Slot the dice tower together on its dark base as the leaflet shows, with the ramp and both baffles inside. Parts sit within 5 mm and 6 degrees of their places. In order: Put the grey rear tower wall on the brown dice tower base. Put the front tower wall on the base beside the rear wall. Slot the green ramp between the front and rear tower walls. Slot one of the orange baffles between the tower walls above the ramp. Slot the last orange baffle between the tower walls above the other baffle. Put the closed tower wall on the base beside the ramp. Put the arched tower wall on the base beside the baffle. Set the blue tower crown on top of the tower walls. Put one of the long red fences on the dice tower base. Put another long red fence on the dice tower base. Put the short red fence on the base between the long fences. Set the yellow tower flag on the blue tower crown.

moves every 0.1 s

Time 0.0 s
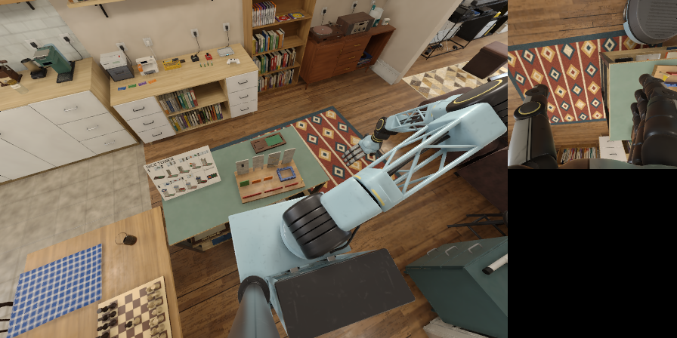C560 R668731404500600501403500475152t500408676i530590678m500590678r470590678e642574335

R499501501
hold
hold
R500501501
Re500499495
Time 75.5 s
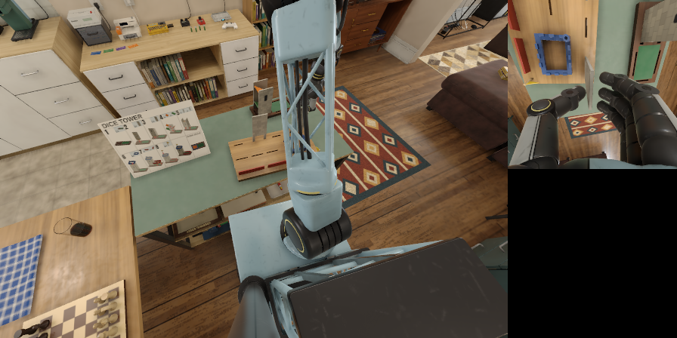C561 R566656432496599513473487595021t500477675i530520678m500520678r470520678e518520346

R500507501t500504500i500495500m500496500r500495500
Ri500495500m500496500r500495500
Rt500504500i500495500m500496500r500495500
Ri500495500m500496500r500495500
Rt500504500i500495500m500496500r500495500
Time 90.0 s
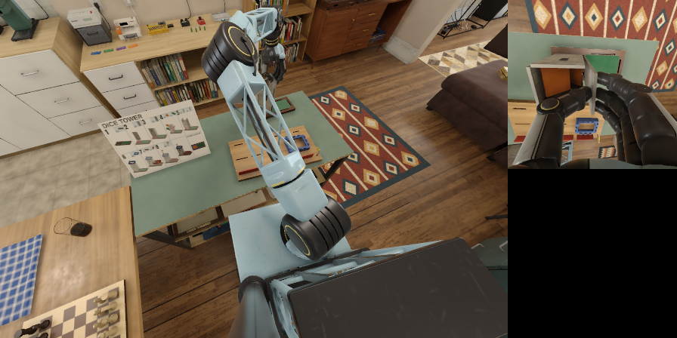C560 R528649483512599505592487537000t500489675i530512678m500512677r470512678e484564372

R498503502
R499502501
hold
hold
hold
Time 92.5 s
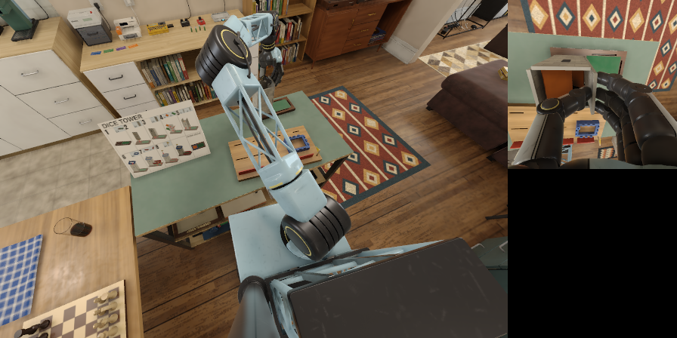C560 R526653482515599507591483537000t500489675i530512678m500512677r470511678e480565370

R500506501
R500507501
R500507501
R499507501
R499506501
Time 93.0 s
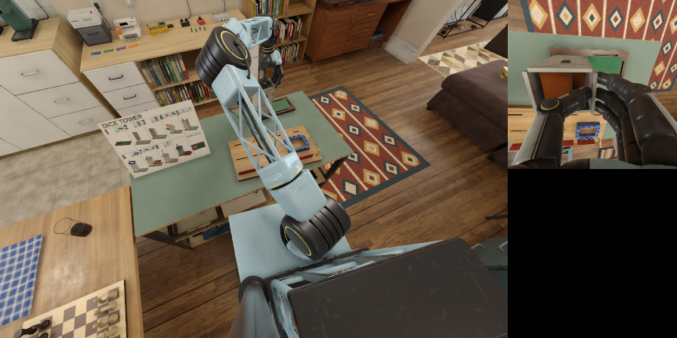C560 R526656482515599507591483537000t500489675i530512678m500512677r470511678e479566371

R500506502
R500507502
R500507501
R500505501
hold
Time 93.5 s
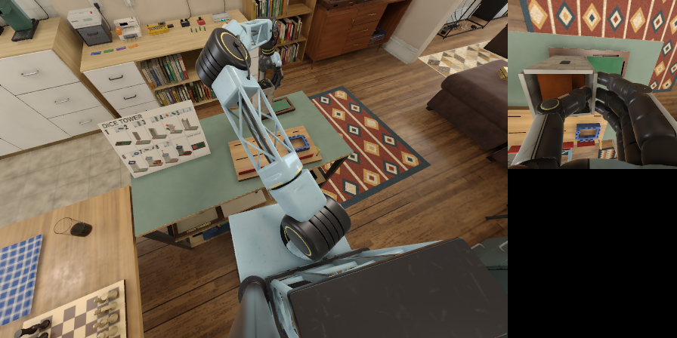C560 R526657482515599507591483537000t500489675i530512678m500512677r470511677e479567371

hold
R499502501
hold
hold
hold
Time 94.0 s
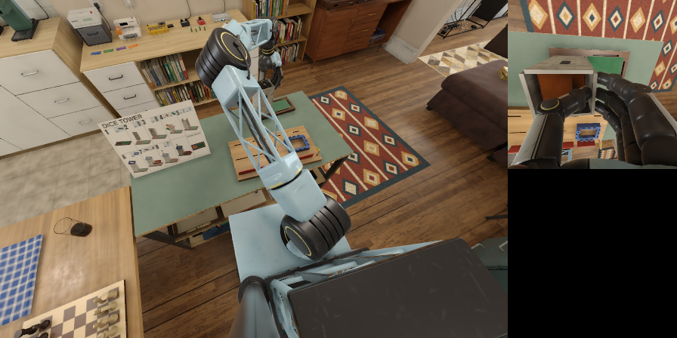C560 R526657482515599507591483537000t500489675i530512678m500512677r470511677e479566371

Rt500517492i500490496m500491496r500490496
Rt500503499i500498500m500498500r500498500
Rt500499500i500501500m500501500r500501500
hold
R500503502t500500499i500501499m500501499r500501499
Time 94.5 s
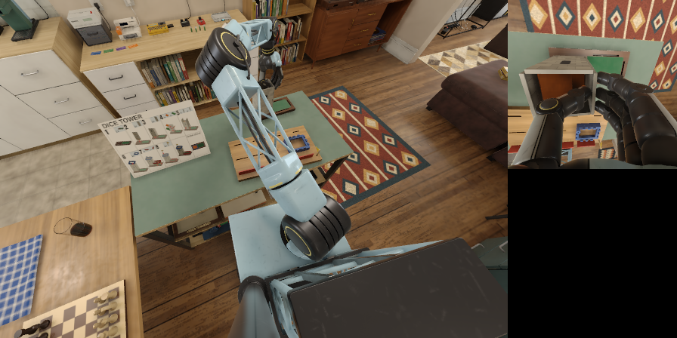C560 R526657482515599507591483537004t500486676i530513678m500513678r470513678e479566371

Rt500500499
Rt500497500i500504500m500504500r500504500
R500502501t500496500i500504500m500504500r500504500
Ri500503500m500503500r500503500
Rt500497500i500501500m500501500r500501500
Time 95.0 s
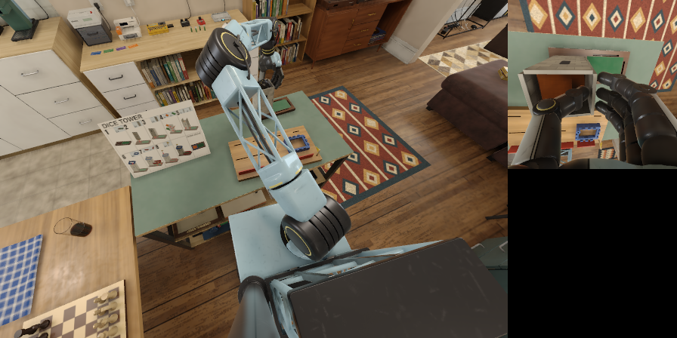C560 R526658482515599507591483537011t500483676i530517678m500517677r470517677e479567371

hold
hold
hold
hold
Rm500500501
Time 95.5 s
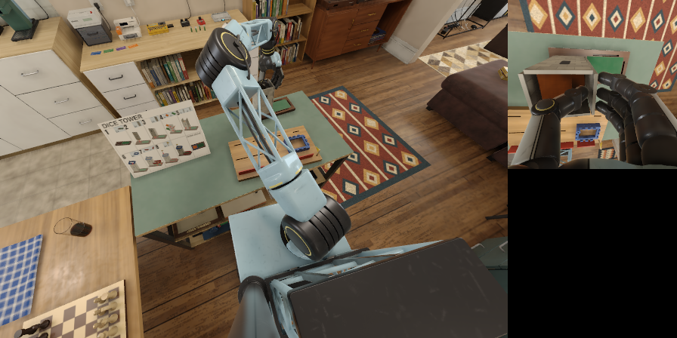C560 R526658482515599507591483537013t500481676i530517678m500517677r470517677e479566371

R500501501t500497501i500503501m500503501r500503501
R500496501t500493500i500506500m500506500r500506500
R500491501t500490500i500509500m500509500r500509500
R500483501t500488500i500511500m500511500r500511500
R501478500500499500500t500488500i500511500m500511500r500512500
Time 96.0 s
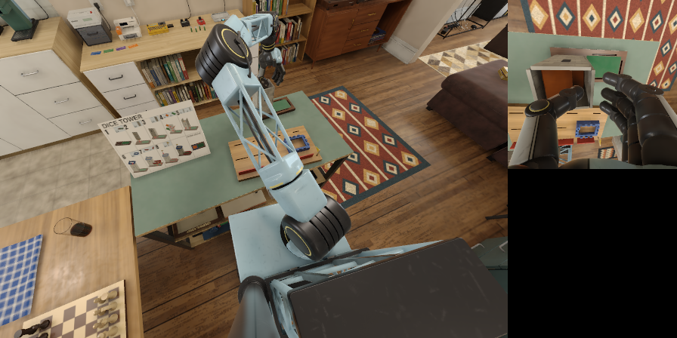C561 R526651482515599507591483537034t500471676i530528678m500528678r470528678e480564370

R504475496499496500500t500488500i500511500m500511500r500512500
R507477490498493500500t500488500i500511500m500511500r500511500
R512485483497488500500t500488500i500512500m500512500r500511500e503476484
R516494475496484501500t500488500i500512500m500512500r500511500e503473481
R520506465496480501500t500488500i500512500m500512500r500512500e505468478
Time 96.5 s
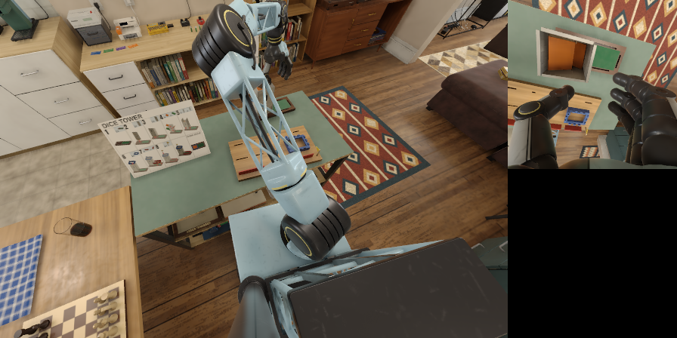C561 R532643472513599506581486557069t500454676i530545678m500545678r470545678e483553364

R523515458496477501500t500488500i500511500m500511500r500512500e508465476
R523522456495475501500t500488500i500511500m500511500r500512500e511468478
R522526457495476502500t500487500i500511500m500511500r500511500e515471481
R522529457496477502500t500487500i500512500m500512500r500511500e518473483
R522530457497477501500t500488500i500511500m500511500r500511500e520475485
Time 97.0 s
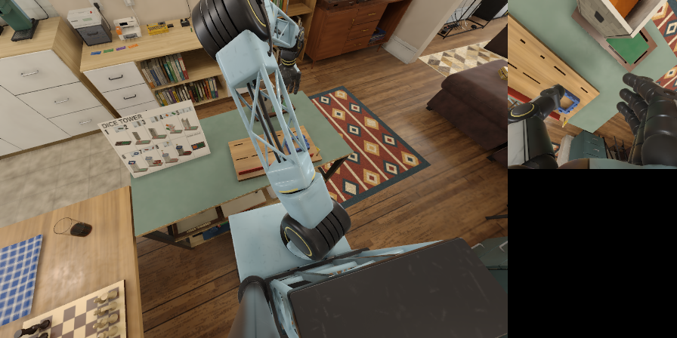C560 R544656448508600504548492588104t500436676i530563678m500563678r470563678e490538354

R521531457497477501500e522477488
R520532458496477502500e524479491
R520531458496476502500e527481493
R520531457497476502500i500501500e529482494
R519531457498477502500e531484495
